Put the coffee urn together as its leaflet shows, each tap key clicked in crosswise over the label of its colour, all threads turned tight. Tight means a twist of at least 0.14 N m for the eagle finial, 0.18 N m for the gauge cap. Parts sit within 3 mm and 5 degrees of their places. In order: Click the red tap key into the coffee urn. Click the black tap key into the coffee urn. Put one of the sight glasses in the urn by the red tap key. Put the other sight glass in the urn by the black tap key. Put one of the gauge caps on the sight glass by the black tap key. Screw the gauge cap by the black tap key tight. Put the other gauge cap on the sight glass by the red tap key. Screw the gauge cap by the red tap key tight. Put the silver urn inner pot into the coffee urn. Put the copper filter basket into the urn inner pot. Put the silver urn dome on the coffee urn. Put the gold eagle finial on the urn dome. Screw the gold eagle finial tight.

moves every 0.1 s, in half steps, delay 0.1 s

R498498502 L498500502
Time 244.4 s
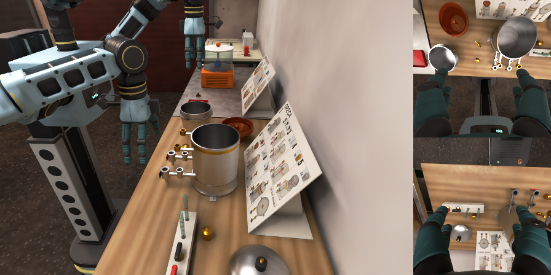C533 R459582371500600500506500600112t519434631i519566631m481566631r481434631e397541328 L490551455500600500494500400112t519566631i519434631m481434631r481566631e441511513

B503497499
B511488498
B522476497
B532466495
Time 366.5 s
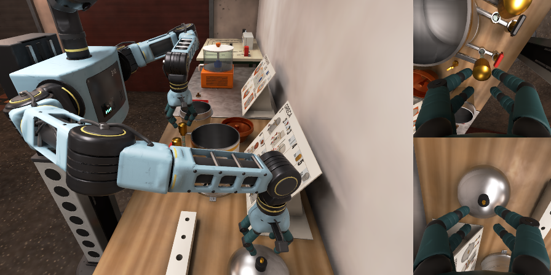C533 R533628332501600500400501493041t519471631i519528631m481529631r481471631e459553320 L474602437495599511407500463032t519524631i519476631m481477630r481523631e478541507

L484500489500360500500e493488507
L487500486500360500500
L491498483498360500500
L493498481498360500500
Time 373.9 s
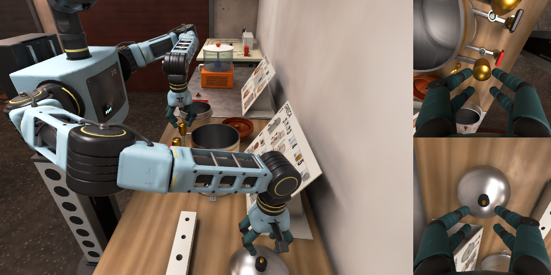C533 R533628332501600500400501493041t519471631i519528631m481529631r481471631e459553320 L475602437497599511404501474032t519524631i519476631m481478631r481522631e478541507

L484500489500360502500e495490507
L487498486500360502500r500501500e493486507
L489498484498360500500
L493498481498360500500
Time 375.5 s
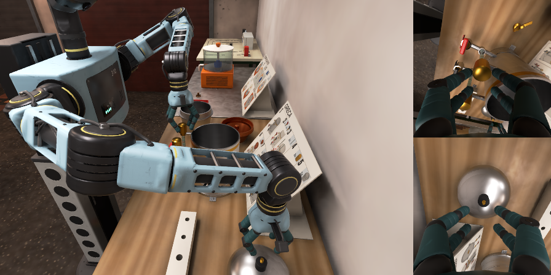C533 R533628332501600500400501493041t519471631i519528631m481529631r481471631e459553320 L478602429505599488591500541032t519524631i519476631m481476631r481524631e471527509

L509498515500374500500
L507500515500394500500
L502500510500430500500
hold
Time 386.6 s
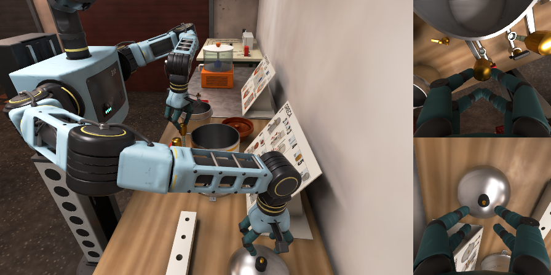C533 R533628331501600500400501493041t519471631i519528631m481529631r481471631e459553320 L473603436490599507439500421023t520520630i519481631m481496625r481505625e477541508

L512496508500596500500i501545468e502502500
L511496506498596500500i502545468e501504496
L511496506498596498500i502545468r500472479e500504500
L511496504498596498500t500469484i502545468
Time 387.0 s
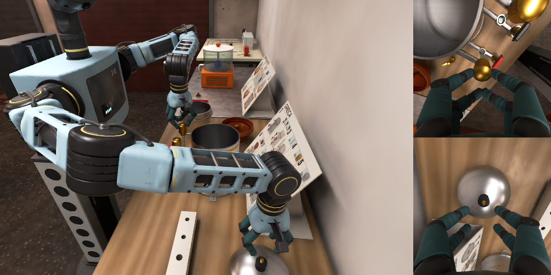C533 R533628331501600500400501493041t519471631i519528631m481529631r481471631e459553320 L475603437495599512406500465023t519520630i519481631m481496625r481505625e478542507

L511496502500592500500i502545468
L508496501500574500500i502545468
L506496499500556500500i502546468
L504496499500542500500i502545468
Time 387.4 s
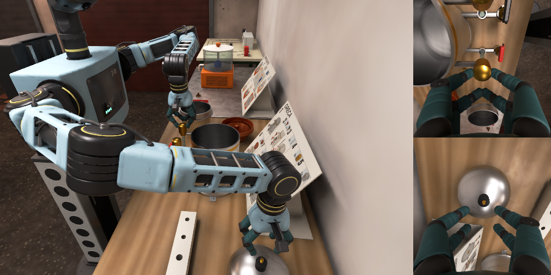C533 R533628332501600500400501493041t519471631i519528631m481529631r481471631e459553320 L477603437502599512401500517023t519519630i519481631m481496625r481505625e478543507

L498500500500500500500i502545468
Li502545468
Li502545468
Li502545468
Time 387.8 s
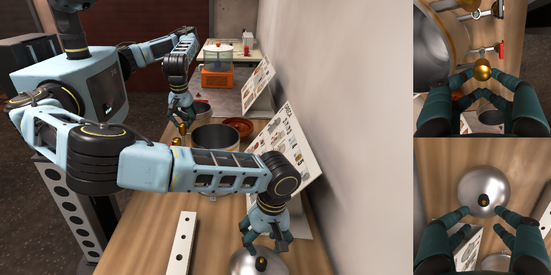C533 R533628332501600500400501493041t519471631i519528631m481529631r481471631e459553320 L477603437503599512403500525023t519519630i519481631m481496625r481505625e478543507

L498498502i502545468
Li502545468
Li502545468
Lt500483494i502527488m500515491r500485491
Lt500499500i500499500m500501500r500501500
Lt500502500i500498500m500498500r500502500
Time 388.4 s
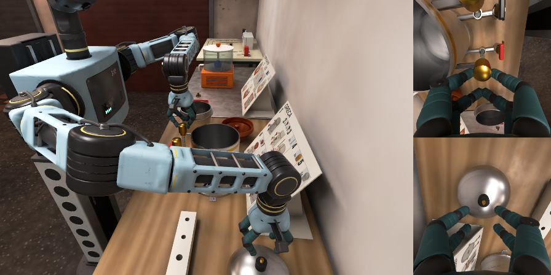C533 R533628331501600500400501493041t519471631i519528631m481529631r481471631e459553320 L477603437503599512403500523024t519520630i519480631m481495626r481506626e478543507

Lt500504500i500496500m500496500r500503500
Lt500506500i500496500m500489502r500510502
Lt500506501i500495500m500486504r500513504
Lt500502501i500498500m500486504r500514504
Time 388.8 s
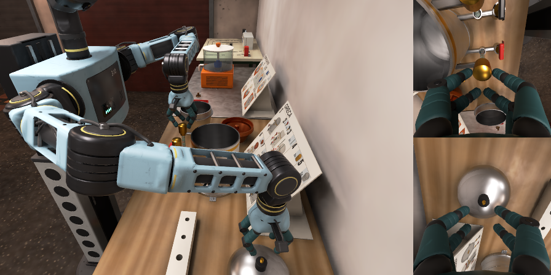C533 R533628332501600500400501493041t519471631i519528631m481529631r481471631e459553320 L477603437503599512403500524034t519525630i519476631m481489627r481512627e478543507

Lm500489503r500510503
Lr500506502
Lm500496501r500504501
hold
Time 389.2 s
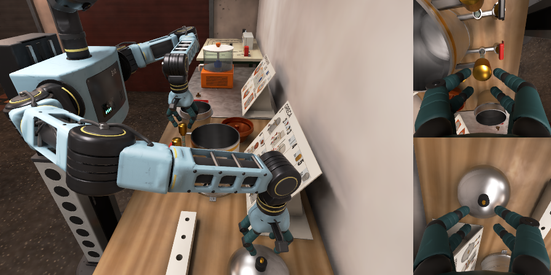C533 R533628332501600500400501493041t519471631i519528631m481529631r481471631e459553320 L477603437503599512403500524036t519526631i519474631m481476631r481524631e478543507

hold
L496478501500498500500t499511500i500489500m500487500r500512500
L497458505500492498500t499523500i500477500m500475500r500524500
L499448516497476496500t500529500i500471500m500470500r500530500
L500454535497458494500
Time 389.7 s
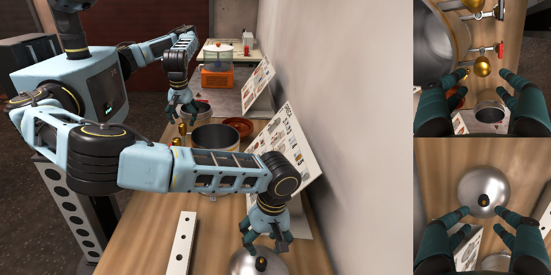C533 R533628332501600500400501493041t519471631i519528631m481529631r481471631e459553320 L477599438503599512402501521065t518542632i519461632m481460632r481539632e478542507

L503472562495432493500
L507490588495412493500e447500590
L509508610492394491500
L509520622492384491500
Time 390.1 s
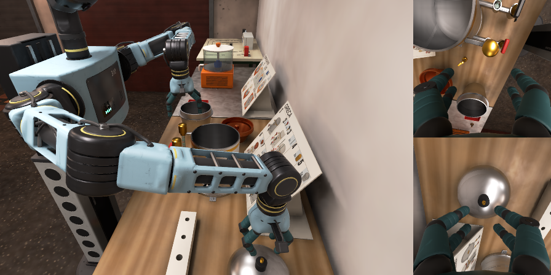C533 R533628331501600500400501493041t519471631i519528631m481529631r481471631e459553320 L478594448503599510402505481097t519557631i519444631m481444631r481556631e472541517

L508530627492378491500i500499500
L508536629493374493500
L508540627495374493500
L510544626495374495500
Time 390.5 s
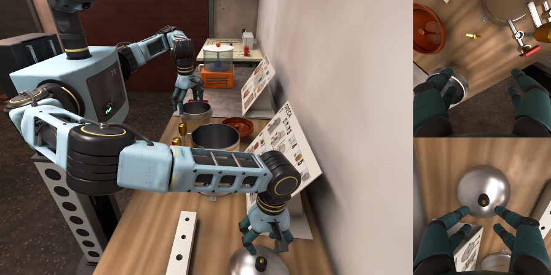C533 R533628332501600500400501493041t519471631i519528631m481529631r481471631e459553320 L480599469502600506439506421098t519557631i519443631m481443631r481557631e456547536

L509544624495374495500
L509544624495374497500
L507544625495374497500
L507544625496376499500
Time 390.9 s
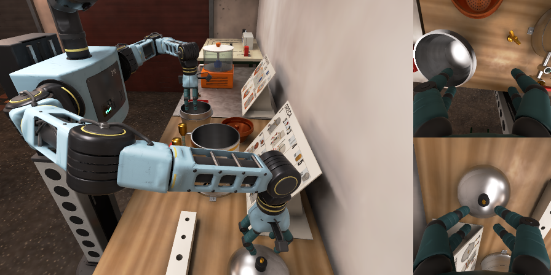C533 R533628332501600500400501493041t519471631i519528631m481529631r481471631e459553320 L482607490501600502509502400098t519557631i519443631m481443631r481557631e435555547

L508542614498386498500
L507536602498400500500e436520503
L505528578500422500500e460518501
L504520558500442500500
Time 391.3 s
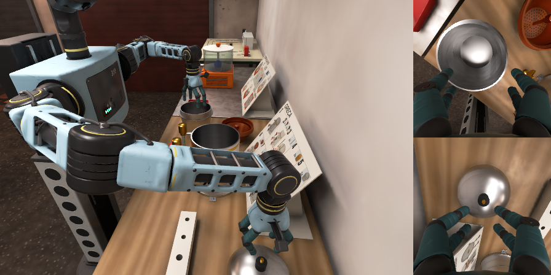C533 R533627332501600500400501493041t519471631i519528631m481529631r481471631e459553320 L483614509500600500568500426098t519557631i519443631m481443631r481557631e419559549

L500512535502466500500
L499506516502484500500
hold
hold
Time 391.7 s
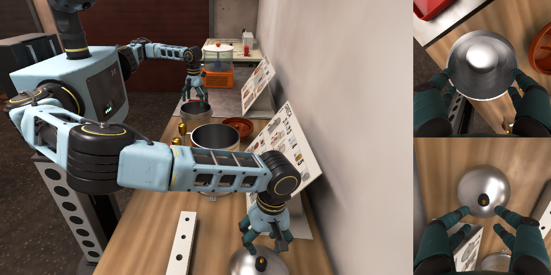C533 R533628332501600500400501493041t519471631i519528631m481529631r481471631e459553320 L484616515500600500581500442098t519557631i519443631m481443631r481557631e415561549

hold
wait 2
L499498496
hold
hold
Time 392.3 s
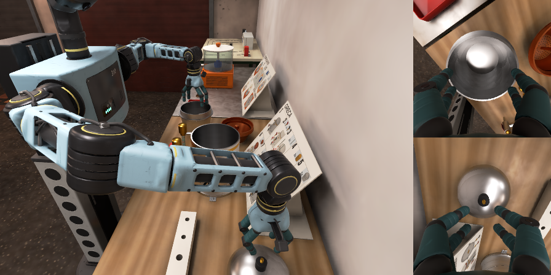C533 R533627332501600500400501493041t519471631i519528631m481529631r481471631e459553320 L484616515500600500581500441098t519557631i519443631m481443631r481557631e415561549

hold
hold
L498514500
L498530500
L498546502
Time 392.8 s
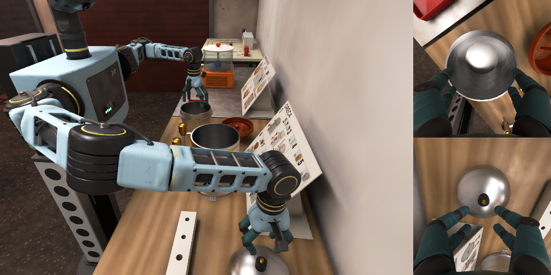C533 R533628332501600500400501493041t519471631i519528631m481529631r481471631e459553320 L484617514500600500581500441098t519557631i519443631m481443631r481557631e416561549

L498552502
L496548501
L496540499
L498524498
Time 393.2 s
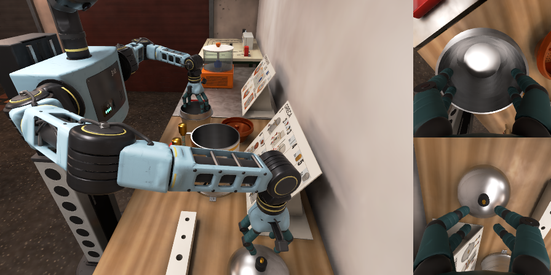C533 R533628332501600500400501493041t519471631i519528631m481529631r481471631e459553320 L484626515500600500581500441098t519557631i519443631m481443631r481557631e416561549

hold
hold
hold
Lt500507500i500498501m500498501r500502501
Lt500509500i500492499m500493499r500508499
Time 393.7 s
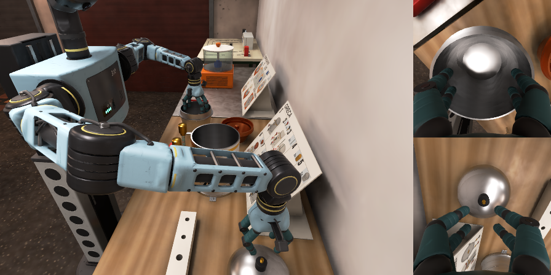C533 R533628332501600500400501493041t519471631i519528631m481529631r481471631e459553320 L484628515500600500581500441098t519557631i519443631m481443631r481557631e417561549

Li500492499m500492499r500508499
Li500491498m500492498r500509498
Li500491497m500492498r500509497
Lt499502498i500491497m500493498r500508497
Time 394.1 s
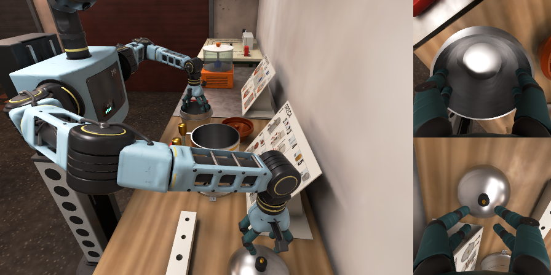C533 R533627332501600500400501493041t519471631i519528631m481529631r481471631e459553320 L484628515500600500581500441112t519565632i519435631m481435630r481565631e416561549

Lt499503498i500489495m500493498r500511496
Lt499504497i500486493m500491497r500513494
Lt500505498i500482491m500489496r500517492
Lt500506498i500482490m500485493r500519490
Lt501506498m500482490
Lt502507498i500482490r500519490
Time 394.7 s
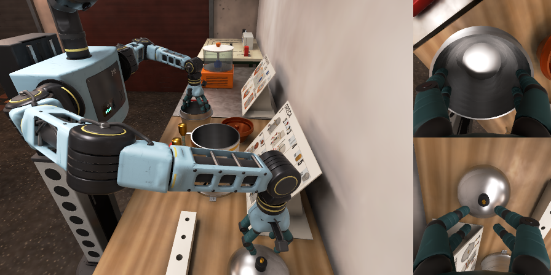C533 R533628332501600500400501493041t519471631i519528631m481529631r481471631e459553320 L484628515500600500581500441112t518565631i519434631m481434631r481564631e416561549

hold
hold
L498474498
L499446496
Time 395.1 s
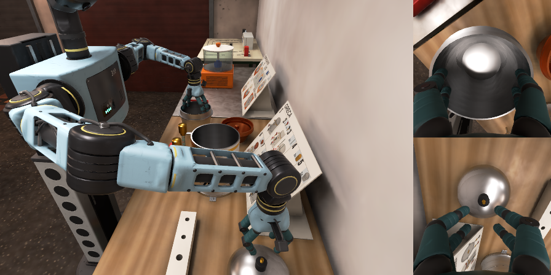C533 R533628332501600500400501493041t519471631i519528631m481529631r481471631e459553320 L484628515501600500581499441112t518565632i519434630m481434630r481564631e416561549

L502406486
L503378471
L509362448
L515358424
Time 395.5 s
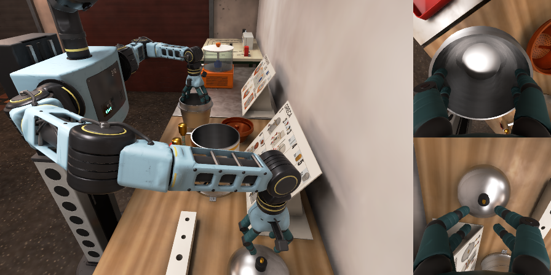C533 R533627332501600500400501493041t519471631i519528631m481529631r481471631e459553320 L485612512500600500581500442112t518564632i519433630m481433630r481564631e417560549

L522366401
L524378382
L528392369e629432458
L529404359498500500500
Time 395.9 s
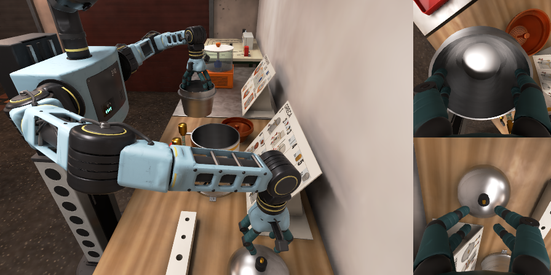C533 R533628332501600500400501493041t519471631i519528631m481529631r481471631e459553320 L489591496500600500581500442112t518564632i519433630m481433630r481564631e432555548

L529414353
L530424347
L532432342
L531438340e601432381
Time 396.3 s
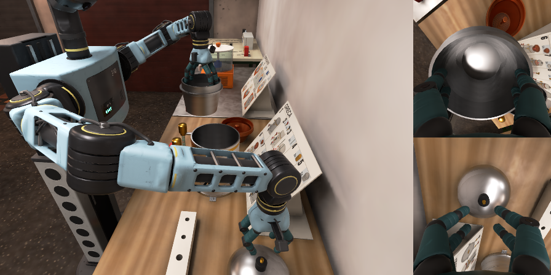C533 R533628332501600500400501493041t519471631i519528631m481529631r481471631e459553320 L494577472499600500581501442112t518564632i519433630m481433630r481564631e453542537

L533444338e589438369
L533450338e575444359
L533460336e564456351
L531470340e551466349
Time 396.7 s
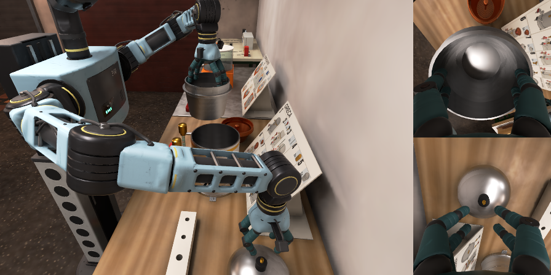C533 R533628332501600500400501493041t519471631i519528631m481529631r481471631e459553320 L501568445499600501581501442112t518564632i519433630m481433630r481564631e469531516

L526490357e537482364
L522510382e527496388
L515530420e518508426
L508538454
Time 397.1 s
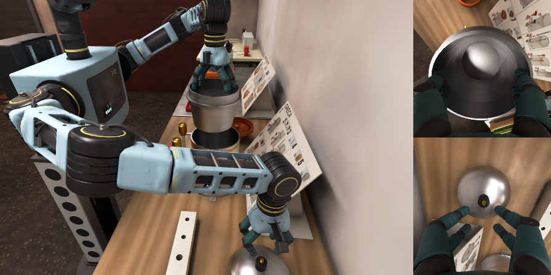C533 R533628331501600500400501493041t519471631i519528631m481529631r481471631e459553320 L506567421499600501581501442112t518564632i519433630m481433630r481564631e477527492

L503530479
hold
hold
L498498500500500500500
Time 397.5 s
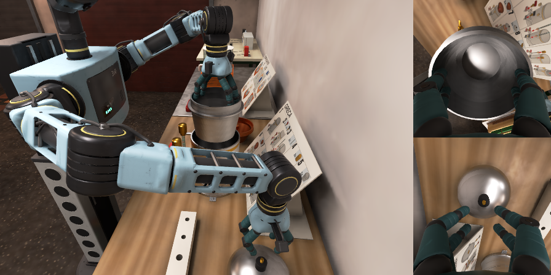C533 R533628332501600500400501493041t519471631i519528631m481529631r481471631e459553320 L507572417500600500581500442112t518564632i519433630m481433630r481564631e478529487

hold
hold
hold
hold
hold
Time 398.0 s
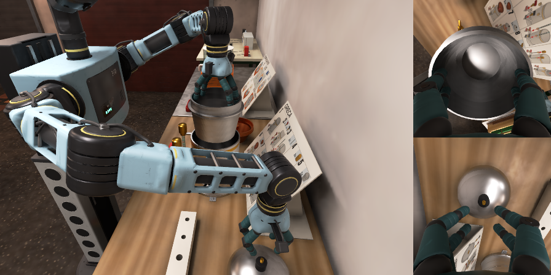C533 R533628331501600500400501493041t519471631i519528631m481529631r481471631e459553320 L507572417499600500581500442112t518564632i519433630m481433630r481564631e478529487

L497496507
hold
hold
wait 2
L494518501500500498500
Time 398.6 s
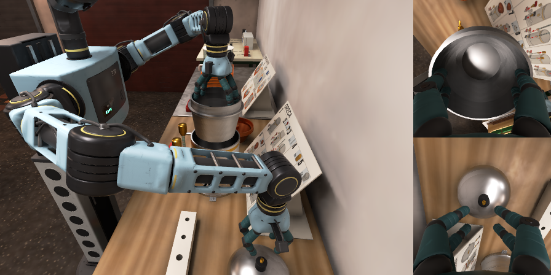C533 R533628331501600500400501493041t519471631i519528631m481529631r481471631e459553320 L507572417499600500581500442112t518564632i519433630m481433630r481564631e478529488

L494542499499500496500
L494568501
L498582500
L496592503
